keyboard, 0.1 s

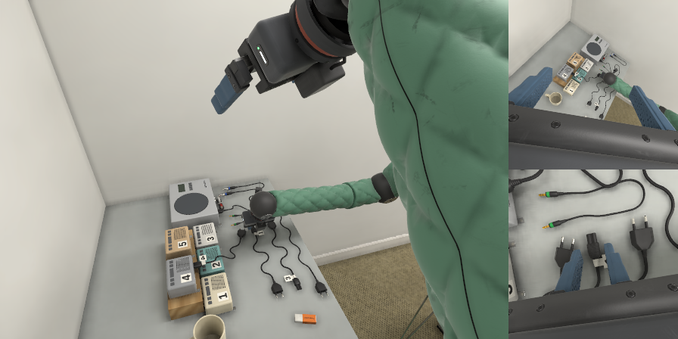R -6 797 818, -14 88 46, 96 0 29, 32. L 8 116 363, -41 63 67, 79 -12 60, 110. Camera 840, -1 55 83, 100 1 0

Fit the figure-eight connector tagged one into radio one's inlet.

R> f4 w1
